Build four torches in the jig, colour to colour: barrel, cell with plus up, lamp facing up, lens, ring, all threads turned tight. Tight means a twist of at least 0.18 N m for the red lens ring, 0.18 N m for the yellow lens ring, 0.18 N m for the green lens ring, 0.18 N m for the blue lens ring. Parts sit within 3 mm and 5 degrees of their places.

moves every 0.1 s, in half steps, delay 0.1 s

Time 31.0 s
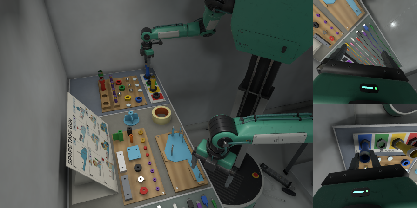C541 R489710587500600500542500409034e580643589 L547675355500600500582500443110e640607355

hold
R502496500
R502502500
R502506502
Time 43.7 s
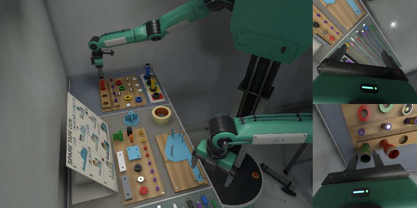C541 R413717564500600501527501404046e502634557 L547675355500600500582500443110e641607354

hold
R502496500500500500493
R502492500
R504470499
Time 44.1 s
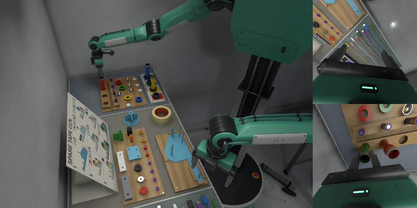C541 R413717564500600501527500404034e502634556 L547675355500600500582500443110e641607354

R508442499500500502504
R522420499
R538410498
R563426501498498498500
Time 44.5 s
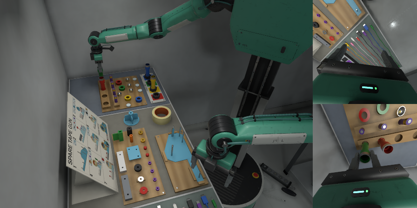C541 R415703564499600501526501403034e509634567 L547675355500600500582500443110e641607354

R585448501
R600478503
R606496506
R608512508
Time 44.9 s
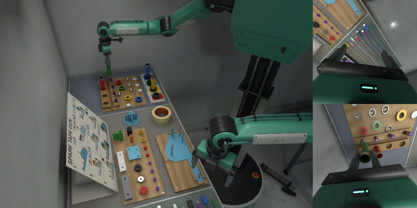C541 R434694565499600501527501404034e528640579 L547675355500600500582500443110e641607354

R608518508
R606522508500500498500
R606524506e593526512
R604522506
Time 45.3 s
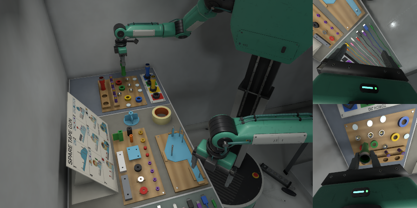C541 R457698567499600501526501404034e550646584 L547675355500600500582500443110e641607355

R604522506
R604522508
R601524509
R588522507
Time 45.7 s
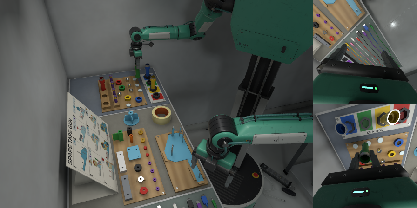C541 R479703568499600501526501403034e572647585 L547675355500600500582500443110e641607355

R574520505
R551516504498500498500
R533514503
R518508501
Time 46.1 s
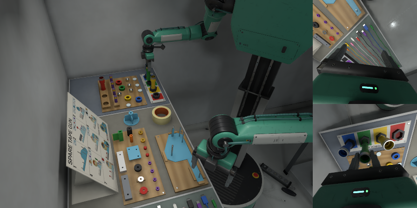C541 R493707568500600500526500403034e584647585 L548675355500600500582500443110e640607355

R508504501
R504500501
hold
hold
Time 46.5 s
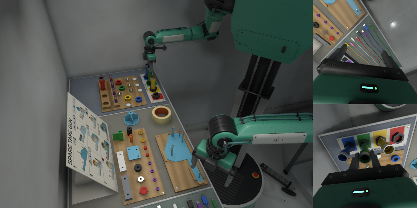C541 R494708569500600500526500403034e585647585 L547675355500600500582500443110e640607355

hold
R503498504500498500500
R503498504500496500500
R503500504500496502500
hold
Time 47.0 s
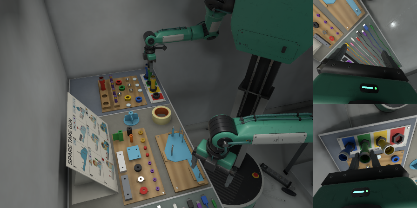C541 R494708569500600500528500404034e585646585 L547675355500600500582500443110e640607355

R502504500
R502508500
R502508500
R502508502
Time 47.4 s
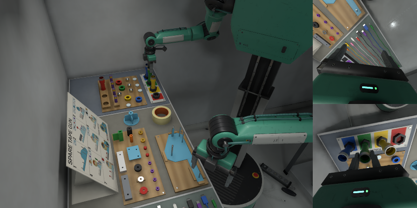C541 R494710569500600500528500404034e585647585 L547675355500600500582500443110e640607355

R504510501
R504510501
R502508502
R502508502
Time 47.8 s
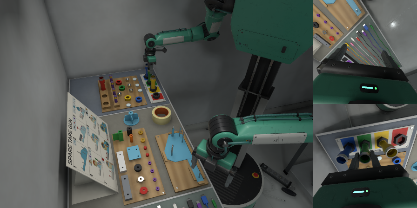C541 R494713569499600500528500404034e585647584 L547675355500600500582500443110e640607355

R502508502
R502508502502500500510
R502504502502500500508
hold
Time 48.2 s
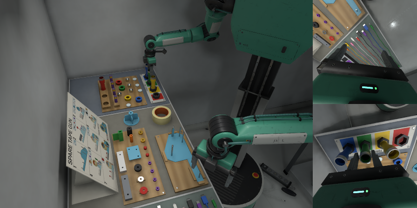C541 R494715569500600500528500404042e584648584 L547675355500600500582500443110e640607355

hold
hold
hold
hold
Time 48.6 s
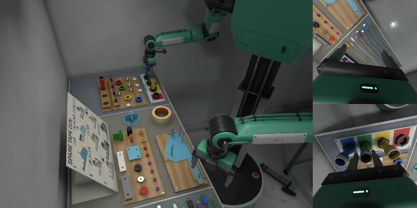C541 R494715569500600501528501404042e584648584 L547675355500600500582500443110e640607355

R502474500
R500446500
R491422495
R474414490500500500504
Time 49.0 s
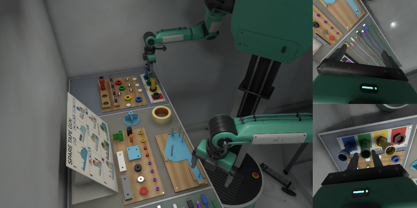C541 R493704569500600501528501404042e583645586 L547675355500600500582500443110e640607355

R447430482
R423454475
R411478471
R406494470500502500500
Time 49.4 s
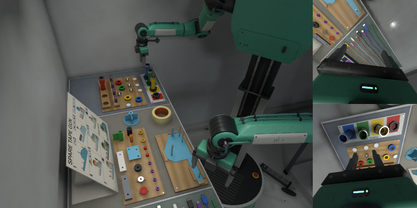C541 R477694564500600500528500404046e566645587 L547675355500600500582500443110e640607355

R406504470
R408510470
R409514471
R407516472
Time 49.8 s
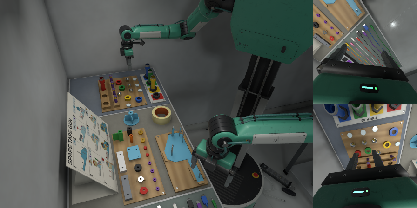C541 R456697557501600500528500404046e544646581 L547675355500600500582500443110e641607355

R407516472500502502500
R407516472
R409516471
R411516473500502502500
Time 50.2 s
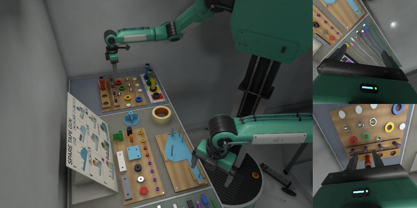C541 R434702551501600500527500404046e524643572 L547675355500600500582500443110e641607355

R424516477
R441514483
R460512488
R476508491
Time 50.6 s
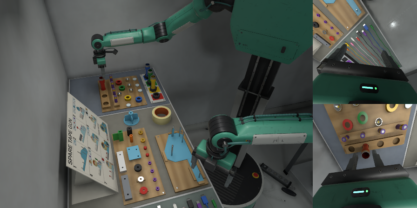C541 R420706546501600500527500404046e511640562 L547675355500600500582500443110e641607354

R490506498
R496502501
R502500500
hold
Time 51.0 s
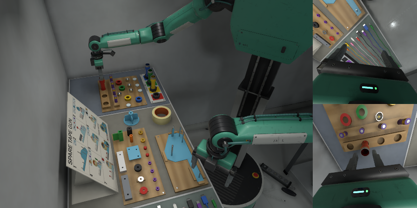C541 R418707546500600500527500404046e509639560 L547675355500600500582500443110e641607354

R504498499
hold
R502500502
R504510501
R504524501
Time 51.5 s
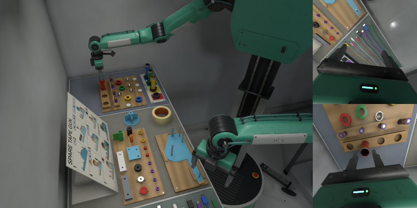C541 R418708546500600500527500404046e509640559 L547675355500600500582500443110e641607354

R502532502
R502530500
R502522500
R504514501
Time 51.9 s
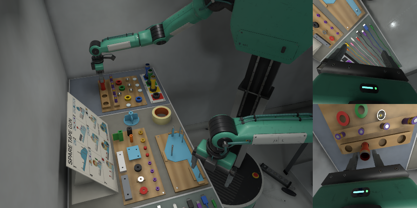C541 R418716546500600500527500404046e508641557 L547675355500600500582500443110e641607355

hold
hold
R504496499500500502484
hold
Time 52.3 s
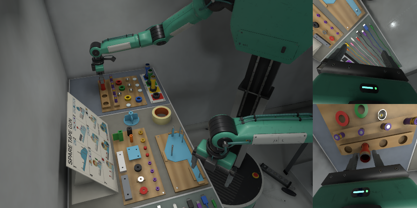C541 R418716546500600500527500404046e508641557 L547675355500600500582500443110e641607354

R502498502
R502498502500502500493
R504492501
R504468499500500500500
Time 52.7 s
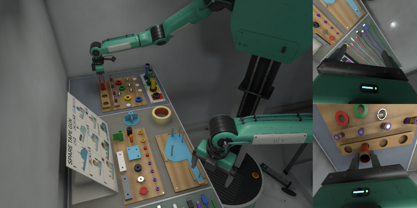C541 R418716546500600500526500403034e509641557 L547675355500600500582500443110e641607354

R508440499500498500504
R524416496
R541408492
R569424487
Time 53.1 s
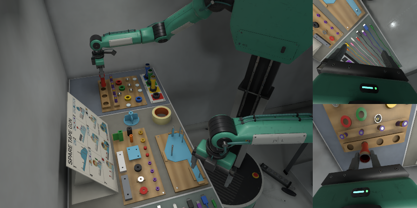C541 R422700545499600501527501404034e513640565 L547675355500600500582500443110e641607354

R593450486
R607478484498500498500
R611500483
R611514483
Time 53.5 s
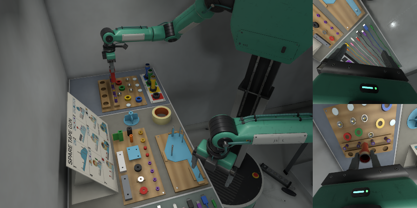C541 R443694542499600500526500404034e530646574 L548675355500600500582500443110e641607355

R611520485e585534513
R611522485
R611522485
R611520485
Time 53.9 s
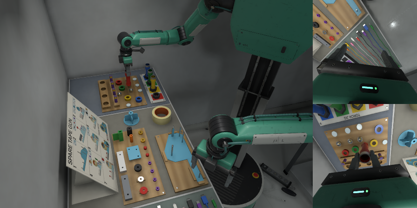C541 R467698538499600500526500403034e551652577 L547675355500600500582500443110e641607355

R609520485500498498500
R607522486
R605524486
R597522487
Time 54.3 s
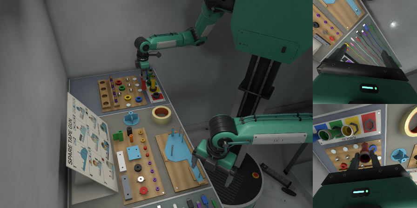C541 R490703535500600500527501404034e571653579 L547675355500600500582500443110e641607355

R583520487
R558516493
R538514496
R520510497
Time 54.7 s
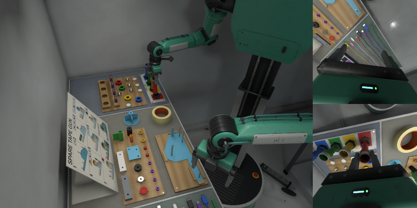C541 R503707532500600500527500404034e583652579 L548675355500600500582500443110e640607355

R510506498
hold
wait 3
R502498502
hold
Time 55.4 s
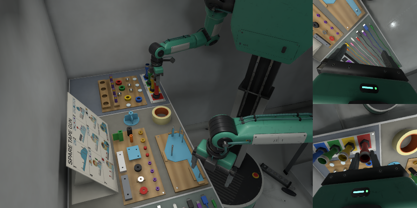C541 R504708532500600500527500404034e584652579 L547675355500600500582500443110e640607355

R502498502
R502498502
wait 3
R500500500
R498502500
R500506502
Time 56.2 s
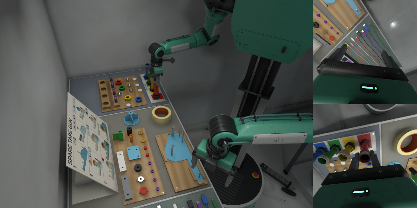C541 R504709532500600500527500404034e583653579 L547675355500600500582500443110e640607355

R502508502
R502510502
R502508500
R502510502
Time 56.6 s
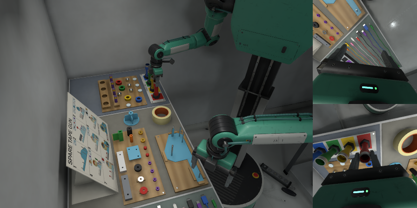C541 R504711532500600500527500404034e584653578 L547675355500600500582500443110e640607355

R502510502
R502510502
R502508502
R502508502500500500510
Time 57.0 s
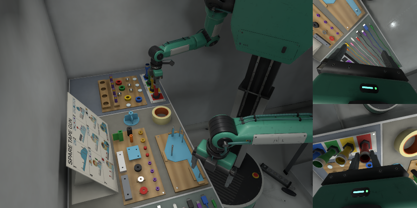C541 R504714532500600500527500404034e584653578 L547675355500600500582500443110e640607355

R502506502500500500508
hold
hold
hold
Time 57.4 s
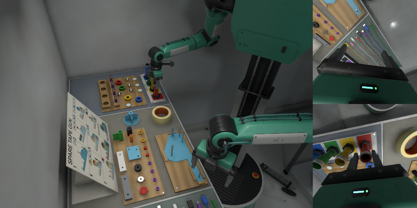C541 R504715533500600500527500404042e584654578 L547675355500600500582500443110e640607355

hold
hold
R502472500
R500446500
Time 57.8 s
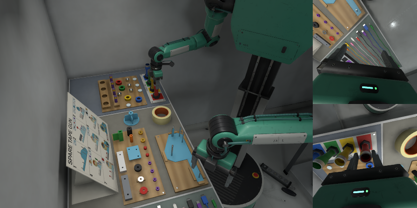C541 R504712532500600500527500404042e584653578 L547675355500600500582500443110e640607355

R490426498
R472416492500500500488
R445436482
R421466474
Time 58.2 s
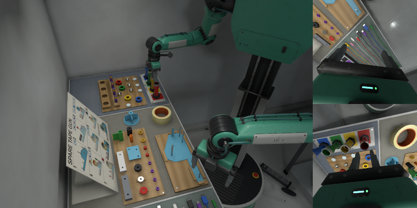C541 R497697530500600500527500404030e574653579 L548675355500600500582500443110e640607355

R409492471
R407508472
R411518471500502502500
R411524471
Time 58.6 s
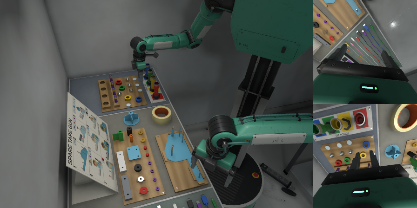C541 R476699524501600500526500404030e553656573 L547675355500600500582500443110e640607355

R411528473
R411530473
R413536473500500502500
R419538476
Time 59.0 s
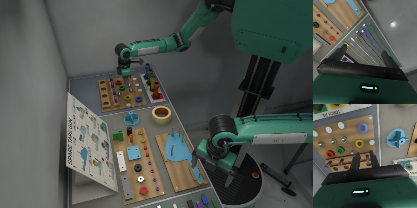C541 R456706518501600500526500404030e536656563 L547675355500600500582500443110e641607355

R434538480
R451536485
R472530492
R487522496
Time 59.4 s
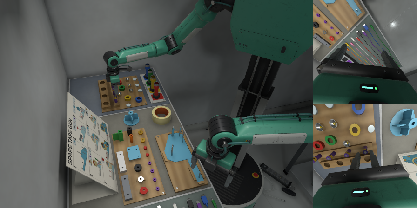C541 R444715514501600500527500404030e527656556 L547675355500600500582500443110e641607354

R498514498500500502500
R500506500
hold
hold
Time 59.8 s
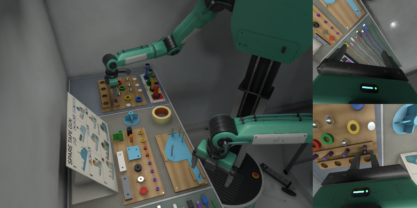C541 R443717514500600500527500404030e526656554 L547675355500600500582500443110e641607355

hold
R504514501
R504528501
R504526501
R502516500
